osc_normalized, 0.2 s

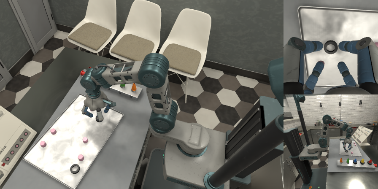R 553 -3 79, 0 0 -100, 79 61 0, 56, tips 0 -38 157, 38 0 157, 0 38 158, -38 0 157. Base. Camera 228 496 993, 13 -59 -79, -96 -28 5

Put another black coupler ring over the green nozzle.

[0.000, 0.002, -0.138, 0.000, 0.000, 0.000, 0.29, 0.000, 0.000, 0.000, 0.000, 0.000, 0.000, 0.000, 0.000, 0.000, 0.000, 0.000, 0.000, 0.000, 0.000, 0.000]
